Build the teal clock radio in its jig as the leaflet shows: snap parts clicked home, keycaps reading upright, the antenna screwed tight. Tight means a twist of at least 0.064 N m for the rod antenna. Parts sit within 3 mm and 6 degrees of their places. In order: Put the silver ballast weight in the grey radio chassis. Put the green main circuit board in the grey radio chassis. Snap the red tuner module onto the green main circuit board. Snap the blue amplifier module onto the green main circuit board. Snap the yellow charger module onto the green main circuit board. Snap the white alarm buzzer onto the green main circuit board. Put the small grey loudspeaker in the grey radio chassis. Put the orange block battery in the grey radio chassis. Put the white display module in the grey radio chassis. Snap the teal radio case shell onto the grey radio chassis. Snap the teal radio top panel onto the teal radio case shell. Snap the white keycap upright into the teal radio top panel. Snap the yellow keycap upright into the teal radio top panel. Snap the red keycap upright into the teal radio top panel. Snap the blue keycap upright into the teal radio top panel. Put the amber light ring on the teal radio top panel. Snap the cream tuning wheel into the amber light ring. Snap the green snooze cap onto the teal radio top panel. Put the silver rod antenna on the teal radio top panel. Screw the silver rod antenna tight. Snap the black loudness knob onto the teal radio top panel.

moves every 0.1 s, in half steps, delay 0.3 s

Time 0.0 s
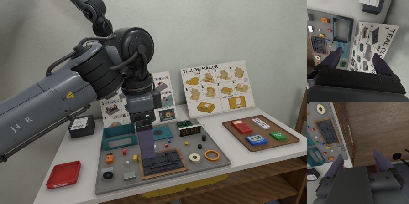C525 R490567340500600500517500401094e417541295 L447560470500600500483500599094e392437464

hold
B501499501
B503496505
B506492510
B509488515
B513483520
B516479524
B519476529
B521473533
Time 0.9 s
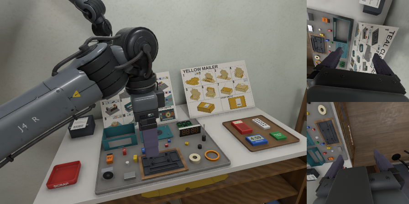C525 R493567341500600500520500402094e421541294 L445560470500600500481500598094e391437462

B524470538
B527466542
B530463546
B532460549
B535458553
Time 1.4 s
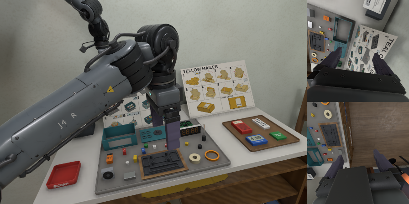C525 R504567345500600500531500405094e438541290 L442560468500600500469500595094e389437454

B537455556
B539453559
B541451562
B543449564
B544447566
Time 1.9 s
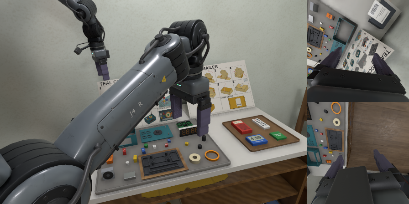C525 R521567356500600500549500413094e467541289 L437560464500600500452500587094e387437439

B545446567
B546446568
B547445570
B548444571
B548444571
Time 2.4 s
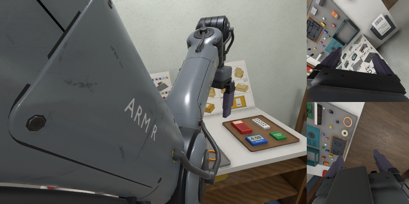C525 R540567373500600500569500427094e504541295 L431560457500600500431500573094e389437421

B547444571
B547444571
B547445570
B546446569
B545447567
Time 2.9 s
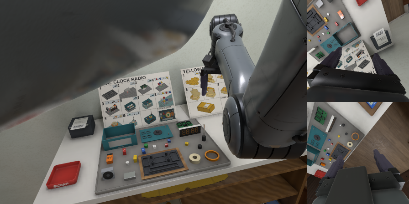C525 R554567397500600500586500448094e541541312 L427560448500600500414500552094e396437403

B544447566
B543449564
B541451561
B539453559
B536455556
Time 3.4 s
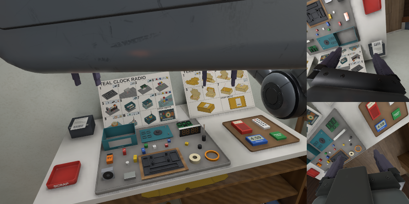C525 R562567423500600500596500473094e571541337 L426560439500600500404500528094e408437387

B534458553
B532461549
B530463545
B527466542
B524469538
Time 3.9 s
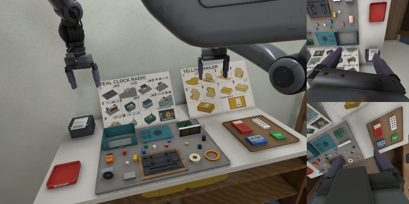C525 R563567445500600500600500494094e590541364 L426560432500600500400500506094e420437377

B521473533
B519477529
B516480524
B512484520
B509488515
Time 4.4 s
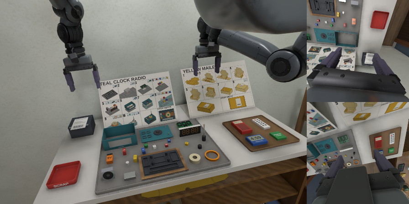C525 R560567461500600500600500510094e600541385 L428560427500600500400500490094e430437372

B506492510
B503496505
hold
hold
hold
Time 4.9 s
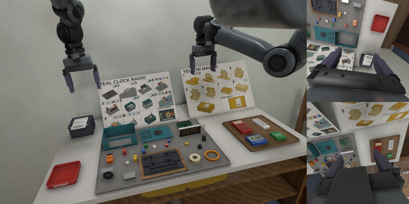C525 R558567468500600500599500517094e604541395 L428560424500600500401500483094e435437370

hold
R500504500 L500504500
R500516500e500516500 L500516500e500518500
R500534500e500534500 L500534500e500534500
R501546498e500544500 L501546498e500544500
R500552500e501544498 L500552500e498548504
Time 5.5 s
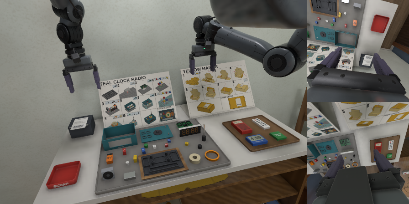C525 R558568468500600500599500517094e604541395 L428560424500600500401500483094e435437370

R500548500e501542498 L500548500e499544502
R500542500e500540500 L500542500e500542500
R500538500e500540500 L499538502e500538500
R500538500e500540500 L498538499e500538500
R500538500e500540500 L499538497e501538498
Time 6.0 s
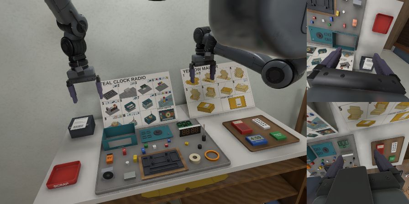C525 R558580468500600500599500517094e604552395 L428572424500600500401500483094e435449370

R500530500e499540502 L500530500e500536496
R500516500e498528504 L502516501e500522496
hold
L499500502
hold
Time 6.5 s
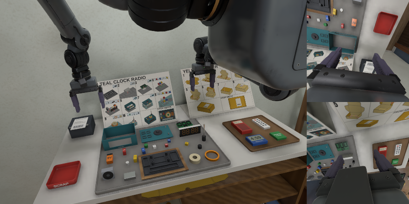C525 R558590468500600500599500517094e604563395 L428582424500600500401500483094e435459370

hold
R521502508516500503500
R543500516533500505500
R569502518538500505500
R582498524537500507500
